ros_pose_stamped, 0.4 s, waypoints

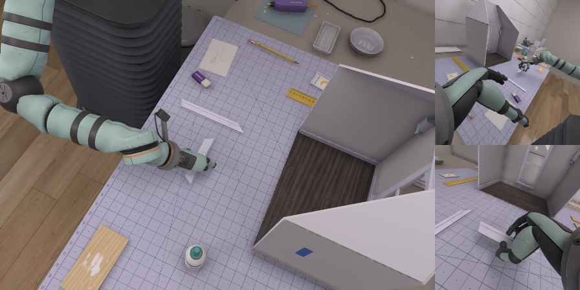R 476 -372 41, -1 48 -88, 100 1 -1, 9, tips 15 23 91, 15 53 91, 5 37 55. L 336 48 203, -46 -72 -51, -86 51 5, 81, tips 13 10 103, 18 -89 104, 3 -89 105. Camera 595 -707 834, -11 44 -89, 90 42 10
right_pose: {position: {x: 0.4757, y: -0.3721, z: 0.0412}, orientation: {x: -0.683, y: -0.688, z: -0.169, w: 0.178}}
right_gripper: {position: 0.0094}
right_thumb: {thumb_x: 0.0153, thumb_y: 0.0231, thumb_z: 0.0909}
right_index: {index_x: 0.0149, index_y: 0.0528, index_z: 0.0913}
right_middle: {middle_x: 0.0051, middle_y: 0.0375, middle_z: 0.0547}
left_pose: {position: {x: 0.3365, y: 0.0479, z: 0.2025}, orientation: {x: 0.441, y: -0.750, z: 0.226, w: 0.438}}
left_gripper: {position: 0.0806}
left_thumb: {thumb_x: 0.0127, thumb_y: 0.0102, thumb_z: 0.1033}
left_index: {index_x: 0.0178, index_y: -0.0890, index_z: 0.1043}
left_middle: {middle_x: 0.0034, middle_y: -0.0894, middle_z: 0.1053}

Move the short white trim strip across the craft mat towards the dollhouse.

right_pose: {position: {x: 0.5537, y: -0.3201, z: 0.0288}, orientation: {x: -0.683, y: -0.688, z: -0.171, w: 0.176}}
right_gripper: {position: 0.0000}
right_thumb: {thumb_x: 0.0154, thumb_y: 0.0281, thumb_z: 0.0880}
right_index: {index_x: 0.0159, index_y: 0.0468, index_z: 0.0893}
right_middle: {middle_x: 0.0052, middle_y: 0.0375, middle_z: 0.0527}
left_pose: {position: {x: 0.3366, y: 0.0482, z: 0.2025}, orientation: {x: 0.440, y: -0.750, z: 0.226, w: 0.438}}
